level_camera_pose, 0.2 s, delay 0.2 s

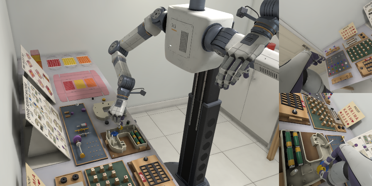R -68 798 1113, 0 100 0, -38 0 -93, 1, tips 15 35 124, 16 57 125, 7 45 62, -10 42 56, -22 42 51. L 291 324 707, 0 100 0, 85 0 53, 96, tips 15 12 123, 21 -106 124, 4 -106 125, -13 -107 122, -28 -104 102. Base. Camera 859, 2 48 88, 100 -4 0
R483700528500600500462500407001t500500500i500500500m500500500r500500500l500500500 L573581427500600500585500553096t500500500i500500500m500500500r500500500l500500500 B500500500

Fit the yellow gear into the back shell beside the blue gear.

R483702528502600501462501408000t501511496i502490496l501499501
